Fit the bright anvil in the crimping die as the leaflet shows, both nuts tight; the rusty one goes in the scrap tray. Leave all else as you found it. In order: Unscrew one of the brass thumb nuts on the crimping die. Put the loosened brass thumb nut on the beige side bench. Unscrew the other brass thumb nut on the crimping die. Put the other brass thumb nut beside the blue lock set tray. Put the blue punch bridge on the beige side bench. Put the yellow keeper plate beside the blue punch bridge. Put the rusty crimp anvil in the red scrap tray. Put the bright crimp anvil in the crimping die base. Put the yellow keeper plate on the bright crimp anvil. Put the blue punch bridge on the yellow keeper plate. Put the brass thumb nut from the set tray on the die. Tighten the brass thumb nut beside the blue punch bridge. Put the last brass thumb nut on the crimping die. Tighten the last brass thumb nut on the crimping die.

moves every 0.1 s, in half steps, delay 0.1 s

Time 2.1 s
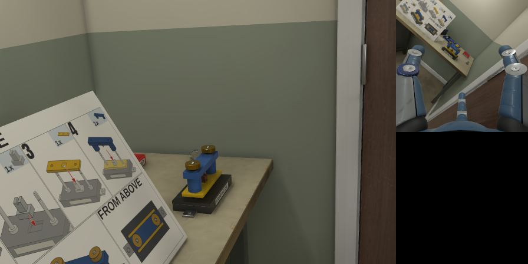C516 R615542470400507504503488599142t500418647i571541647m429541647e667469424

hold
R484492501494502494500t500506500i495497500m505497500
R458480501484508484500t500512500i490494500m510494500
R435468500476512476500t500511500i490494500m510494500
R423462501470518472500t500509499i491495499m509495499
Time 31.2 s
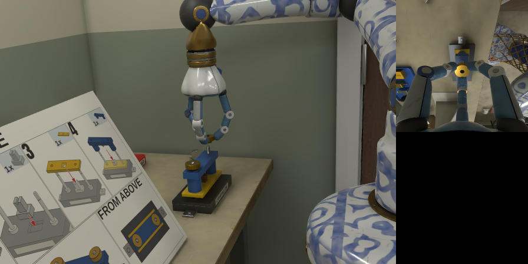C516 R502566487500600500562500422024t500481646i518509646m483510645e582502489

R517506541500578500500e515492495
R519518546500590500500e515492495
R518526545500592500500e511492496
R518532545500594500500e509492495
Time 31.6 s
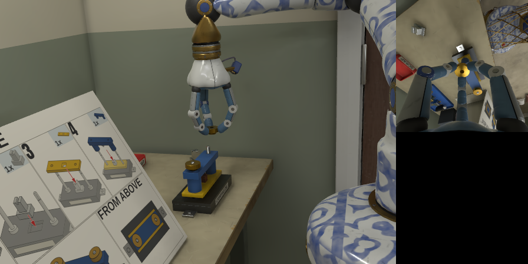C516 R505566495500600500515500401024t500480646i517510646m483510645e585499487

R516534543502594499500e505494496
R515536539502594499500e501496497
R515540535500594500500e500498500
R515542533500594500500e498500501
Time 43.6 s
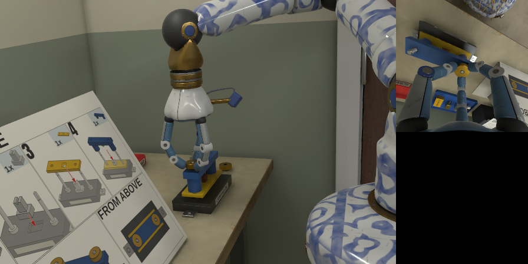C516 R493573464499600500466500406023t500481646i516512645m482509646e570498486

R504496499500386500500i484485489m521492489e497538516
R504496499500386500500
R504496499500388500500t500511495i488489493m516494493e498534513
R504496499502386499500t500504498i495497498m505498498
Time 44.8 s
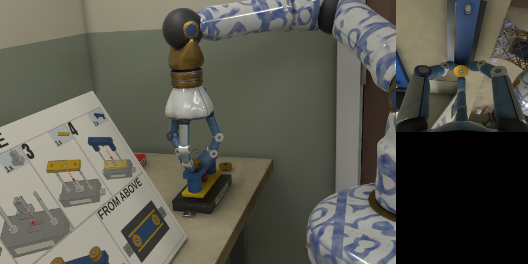C516 R494573464500600500563500422031t500476646i519512645m479511645e570507490

R500500500500614500500t500498500i502501501m499501501e500468485
R500500500499612498500i502500501
R500500500499612498500t500499501i502500501m499501501e498464482
R500498500500614500500e498464482
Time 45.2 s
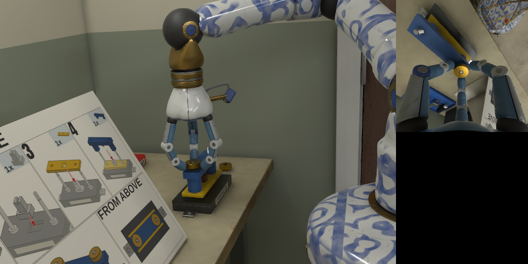C516 R494573464500600500485500401035t500474646i521513646m478512646e570500487

R500498500500614500500m500501500
R500500500500614500500e497460476
R500500500500612500500
R500498500500612500500e495462472
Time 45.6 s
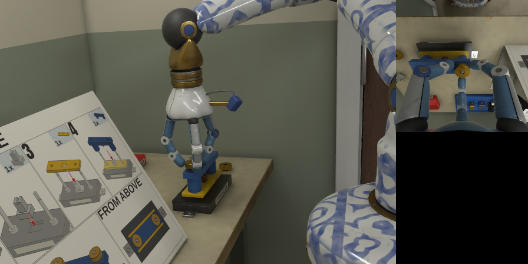C516 R493573464500600500416500445036t500474647i522513647m477513646e570491482

R500498500500614500500
R500500500500612500500e492464469
R502500499500614500500
R502500499500612500500e492464467
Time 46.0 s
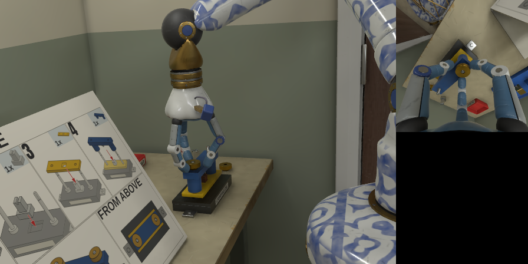C516 R493573464500600500403500525036t500474647i522513647m477513646e569483476

R500498500500612500500
R500498500500612500500e489468464
R500498500500614500500
R500500500500614500500e487470460
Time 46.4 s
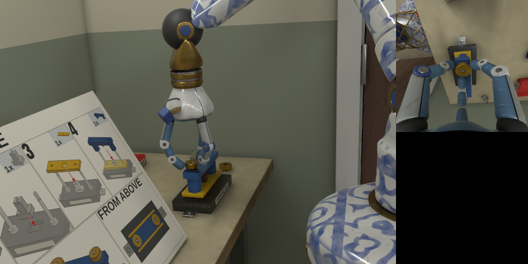C516 R494573464500600500453500588036t500474647i522513647m477513646e566475468

R500500500500612500500t500503500i498498500m502499500
R500500500500612500500t500506500i496497500m504498500e486476462
R500498500500606500500i495497500
R501498502500568500500t500504500i498499500m504498500
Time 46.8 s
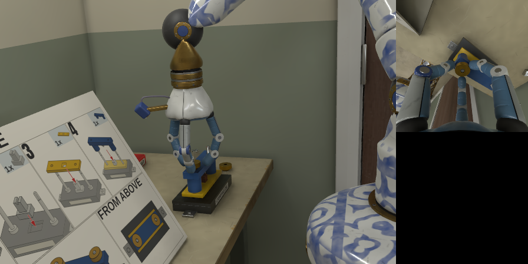C516 R494573464500600500534500594032t500477647i521512647m479512646e563469459

R501498502500528500500t500504499i495498498m503498499
Rt500510496i486494494m510494495
Rt500516492i480490489m516490491
Rt500518490i478489487m518490489
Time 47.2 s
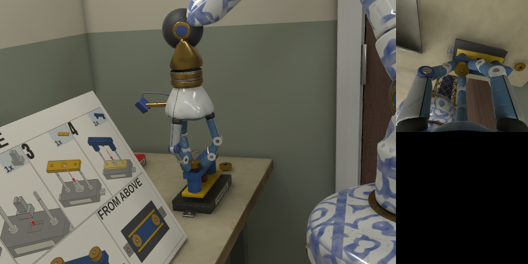C516 R493573464500600500562501579025t500479647i519510647m483510646e562467456

Ri480489488
R502498499500492500500
R502498499500454500500t500517492e508510518
R502498499500412500500
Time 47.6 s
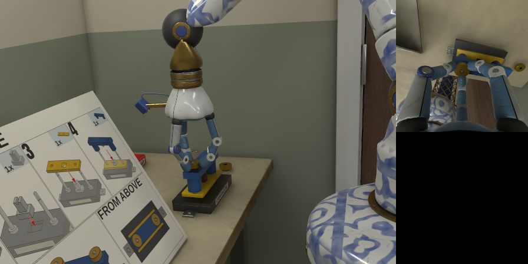C516 R493573464500600500560501580023t500480646i518510646m484509645e562467456

R502498499500390500500e516524539
R502498499500384500500
R502498499500384500500i481487488e516530543
R502498499500384500500
